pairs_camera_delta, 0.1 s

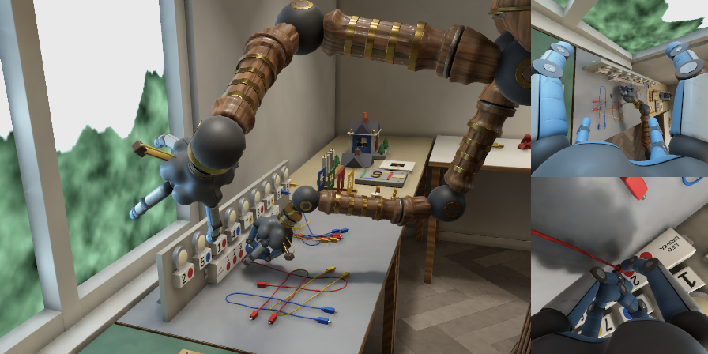R -50 260 1591, -60 69 41, -74 -67 3, 0, tips 0 18 150, 18 0 179, 0 -24 110, -9 0 176. L -161 24 1005, -32 27 91, -49 -87 8, 195, tips 0 110 179, 110 0 179, 0 -110 179, -110 0 179. Base. Camera 747, -3 -96 -29

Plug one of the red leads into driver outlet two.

R: position x=-11 y=-1 z=+4 rotation rx=+0.0 ry=-0.5 rz=-0.2 thumb thumb_x=+0 thumb_y=+4 thumb_z=-4 index index_x=-19 index_y=+0 index_z=-11 middle middle_x=+0 middle_y=-2 middle_z=+4 ring ring_x=+17 ring_y=+0 ring_z=-12 | L: position x=+0 y=+0 z=+0 | base forward=+0 left=+0 turn_left=+0.0
